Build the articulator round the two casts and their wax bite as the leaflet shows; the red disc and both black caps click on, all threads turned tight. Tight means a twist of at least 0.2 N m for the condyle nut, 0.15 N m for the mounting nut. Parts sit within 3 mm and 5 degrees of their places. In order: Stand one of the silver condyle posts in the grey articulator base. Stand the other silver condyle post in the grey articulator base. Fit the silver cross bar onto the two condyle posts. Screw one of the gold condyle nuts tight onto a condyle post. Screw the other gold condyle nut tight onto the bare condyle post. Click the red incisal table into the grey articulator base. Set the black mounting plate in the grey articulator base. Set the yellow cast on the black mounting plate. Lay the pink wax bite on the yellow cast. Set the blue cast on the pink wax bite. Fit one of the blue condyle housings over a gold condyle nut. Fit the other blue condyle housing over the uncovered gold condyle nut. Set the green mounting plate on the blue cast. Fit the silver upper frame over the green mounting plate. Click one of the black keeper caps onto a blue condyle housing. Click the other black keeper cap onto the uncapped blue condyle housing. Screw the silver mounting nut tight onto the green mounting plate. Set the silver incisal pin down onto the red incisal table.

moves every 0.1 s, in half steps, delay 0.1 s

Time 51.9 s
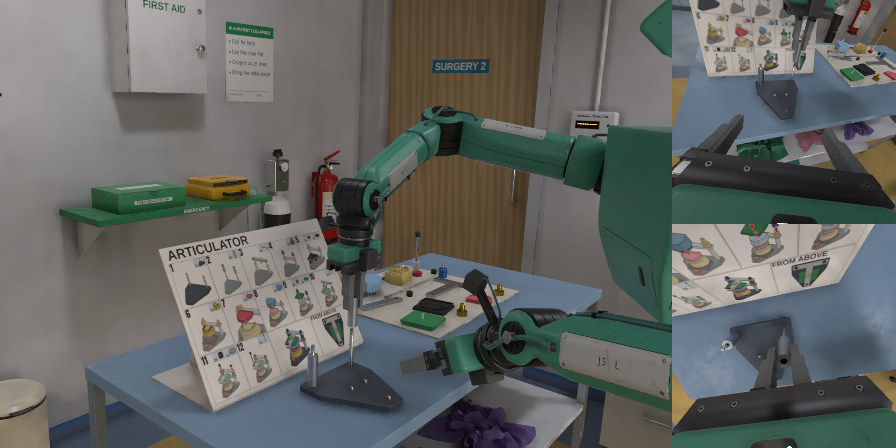C512 R511600532500600500565500576017e561516605 L541597466457550575587500550110e610550347

R504516502
R504514502
R502508503
hold
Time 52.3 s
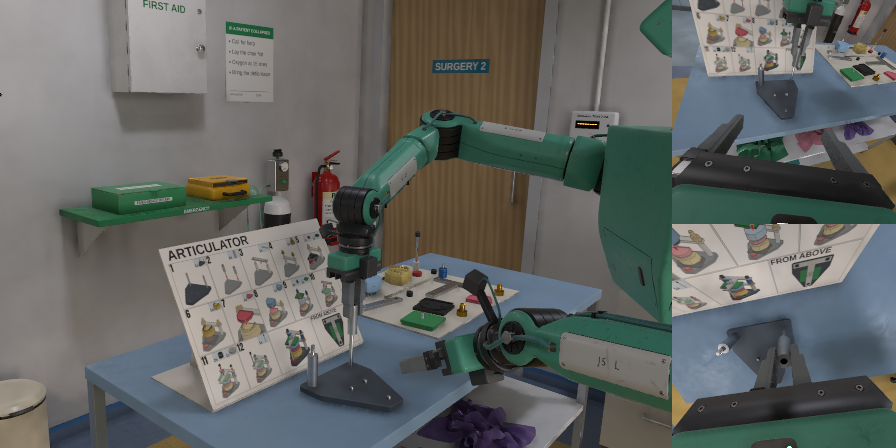C512 R511604532500600500565500576017e560518605 L541597466457550575587500550110e610550347

hold
R503498500
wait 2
R501518502
R501540502
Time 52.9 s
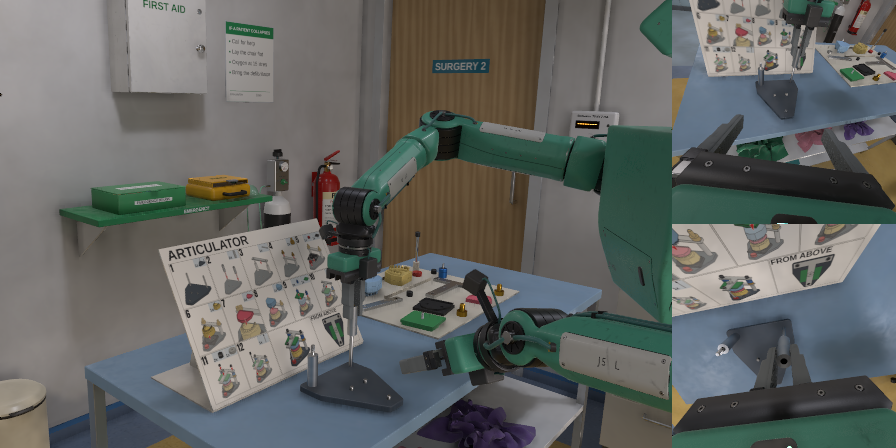C512 R511605532500600500565500576017e560518605 L541597466457550575587500550110e610550347

R502550503
R504550502501500502500
R503544500
R503536500e493518487
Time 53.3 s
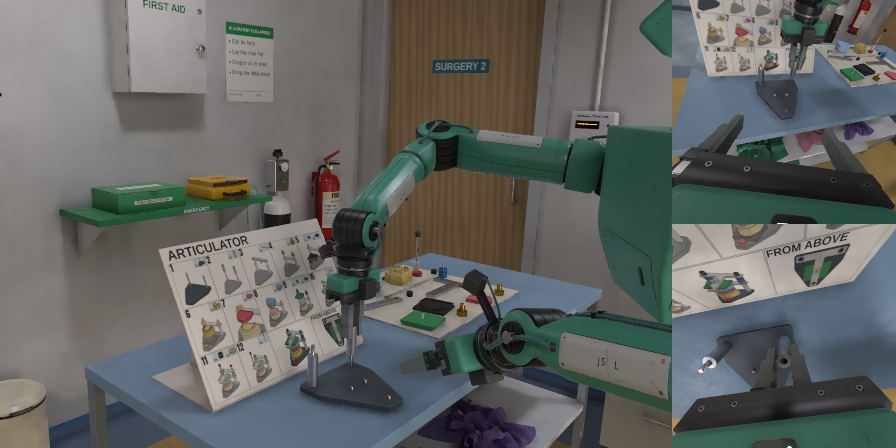C512 R511616532500600501565499576017e559524603 L541597466457550575587500550110e610550347

R502526503
R502516503
R501508502
hold
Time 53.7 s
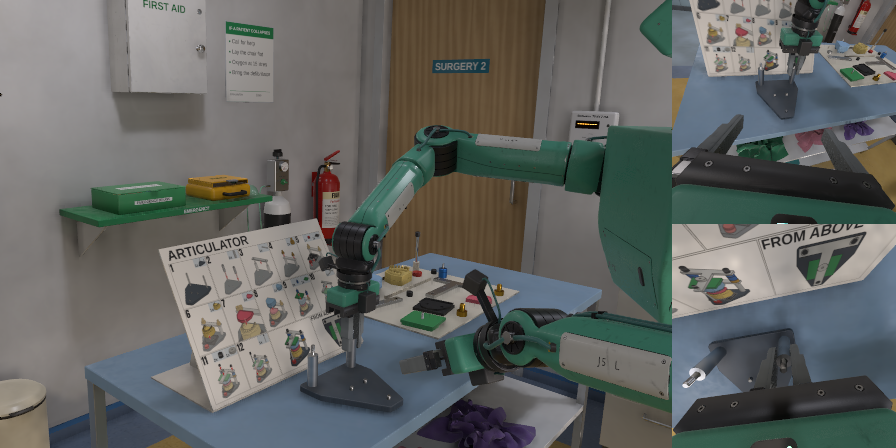C512 R511621532500600501565499576017e558527602 L541597466457550575587500550110e610550347

hold
R501500502500500500514
hold
hold
hold
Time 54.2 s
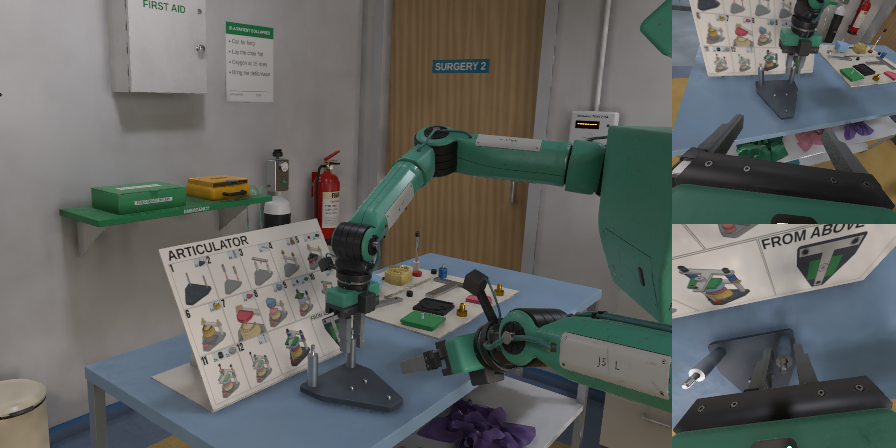C512 R511622532500600501565499576031e558527602 L541597466457550575587500550110e610550347

hold
hold
R503468500
R505438504500502500510
R512426516500508500500
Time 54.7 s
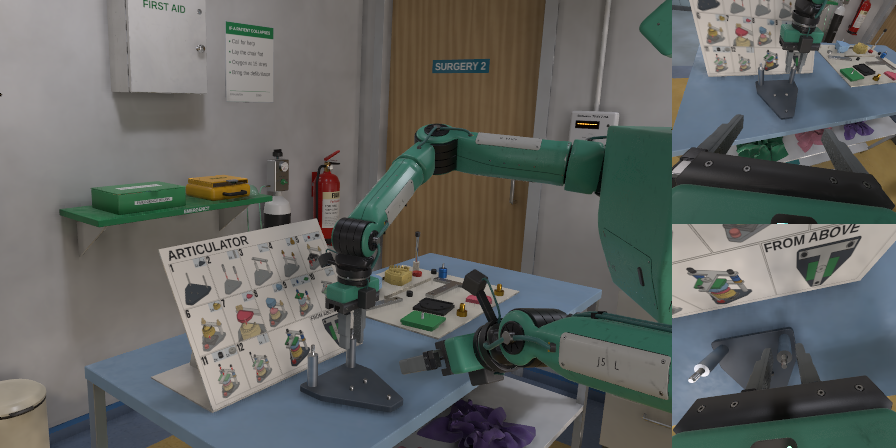C512 R510617532500600501565499576031e558526602 L540597466457550575587500550110e610550347

R518432532500516500500
R526456550498524501500
R531484564497532500500e531480554
R533500570499536498500
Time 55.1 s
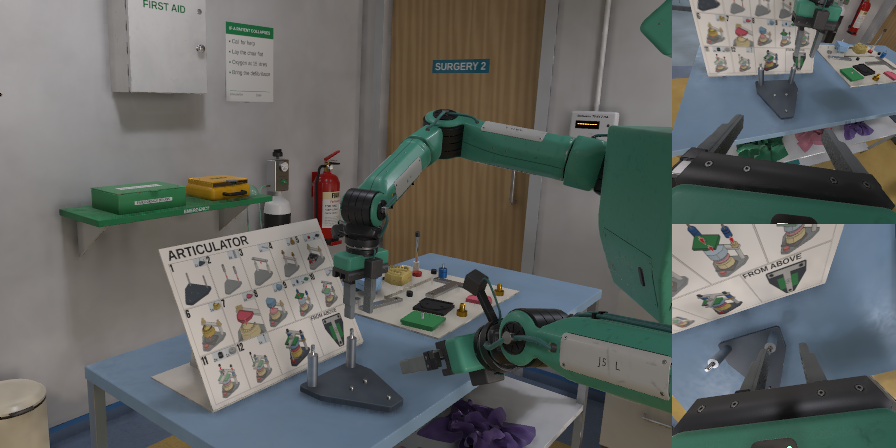C512 R515605540499600500575500566041e563518611 L541597466457550575587500550110e610550347

R532504568502536499500
R530506569500536500500
R530508569500536500500
R528508571500538500500
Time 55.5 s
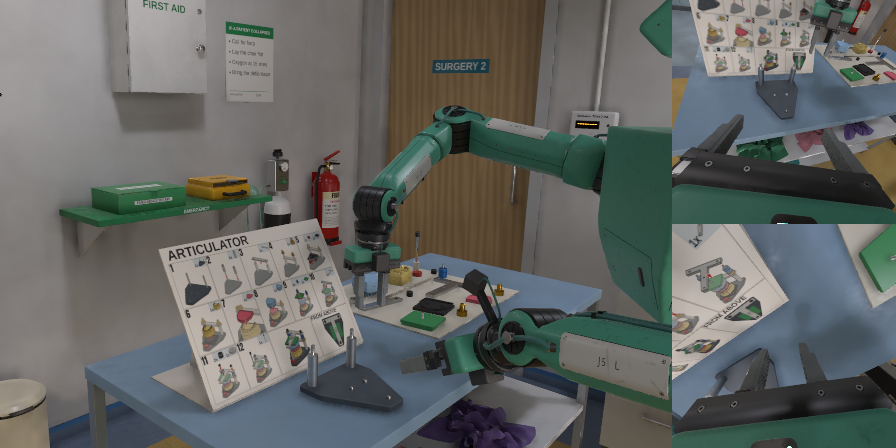C512 R521607555500600500591500542041e571515623 L541597466457550575587500550110e610550347

R525508573500536500500
R522508573500536500500e540502545
R523508570500536500500e538502539
R521508571500536500500e540504538
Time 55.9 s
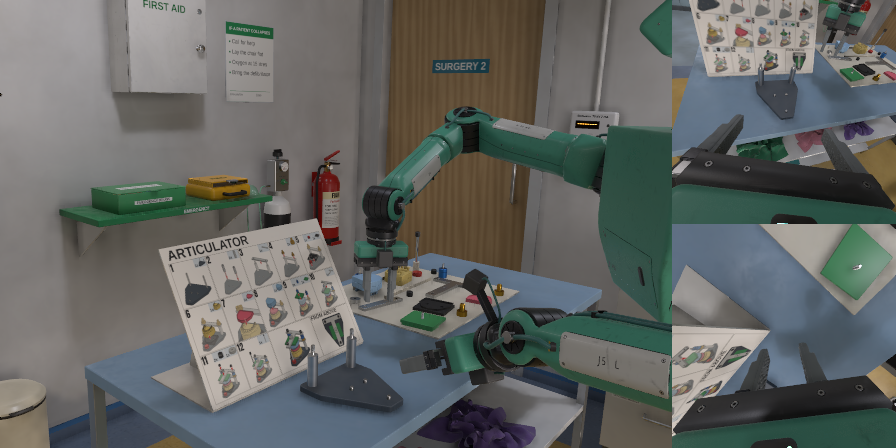C512 R526609571500600500599500515041e581516635 L541596466457550575587500550110e610550347

R518508570500536500500e542506539
R515506573500536500500e540508535
R514506574500536500500e542508534
R514508574500536500500e544514535
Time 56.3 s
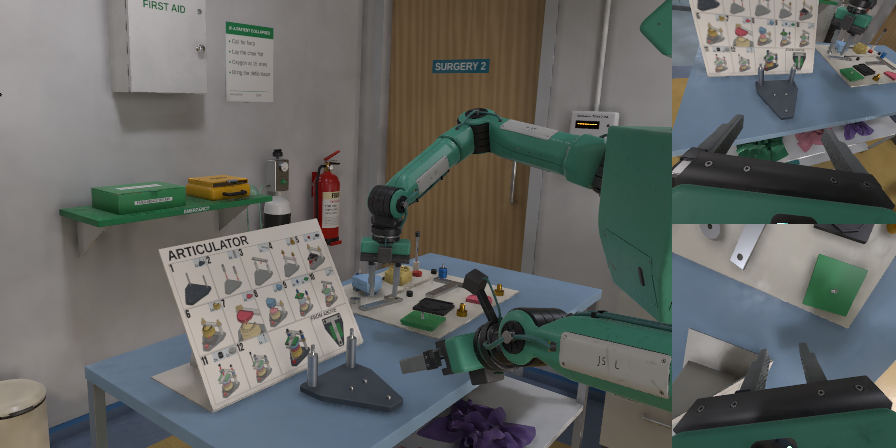C512 R530611587500600500599500487041e591517644 L541596466457550575587500550110e610550347

R512510572500536500500e544530535
R510508572500536500500e541526530
R509508575500536500500e536516523
R505506575500536500500e534510520
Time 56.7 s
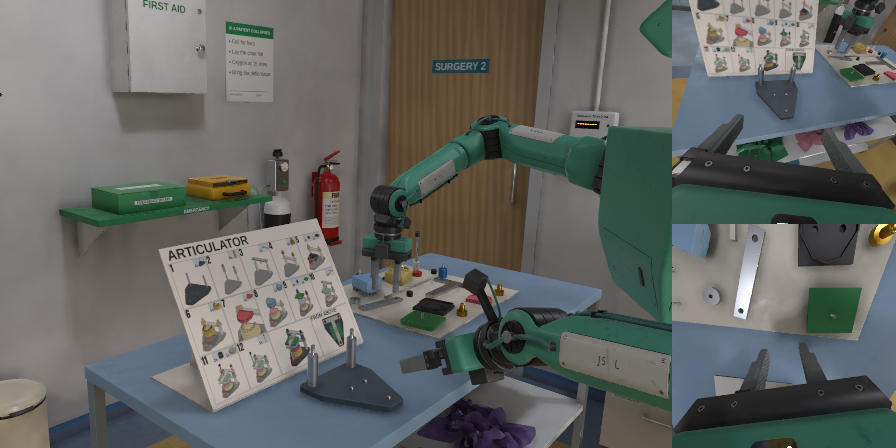C512 R532613603500600500592500460041e601521651 L541597466457550575587500550110e610550347

R502506575500536500500
R502508575500538500500
R502510572500536500500
R501520566501532502500
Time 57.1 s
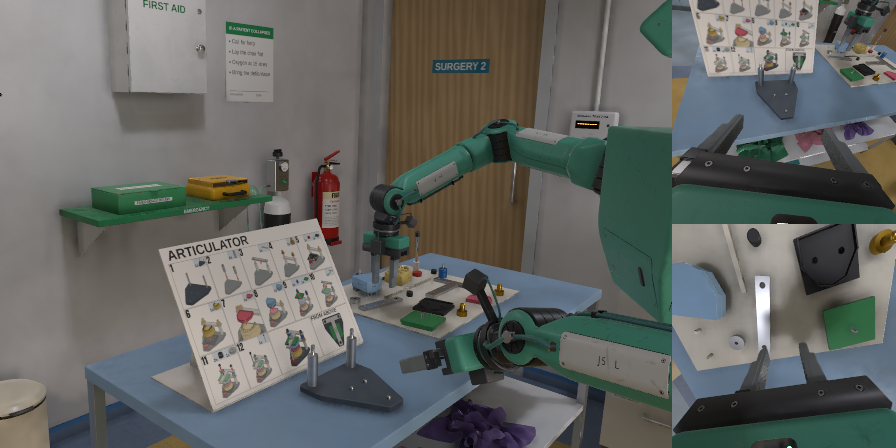C512 R532615618500600499579499439041e609524656 L541596466457550575587500550110e610550347

R501532556501528502500
R501540536502518499500
R500540514
R501524502
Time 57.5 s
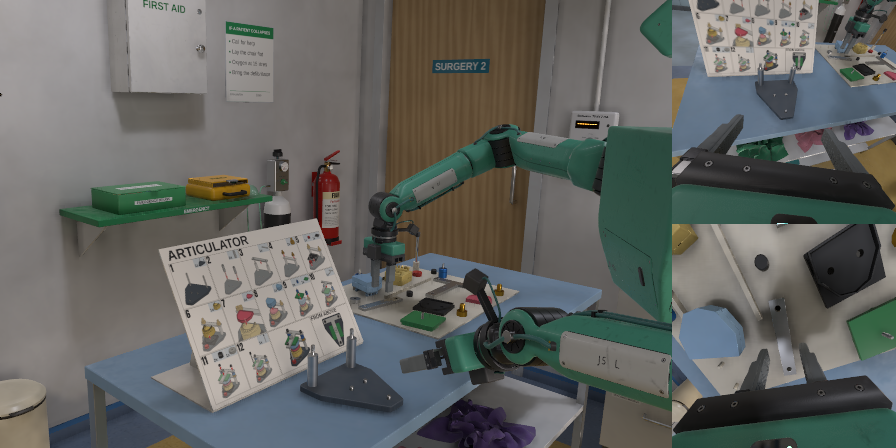C512 R532623630501600500565499424041e612527657 L541596467457550575587500550110e610550347

hold
hold
hold
hold
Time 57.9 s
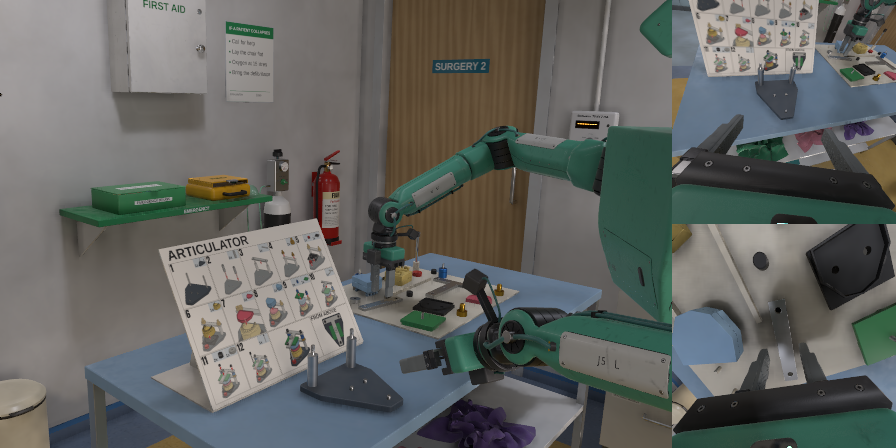C512 R532625630500600500565500424041e611528657 L541596467457550575587500550110e610550347

hold
R500498497
hold
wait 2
R503516498
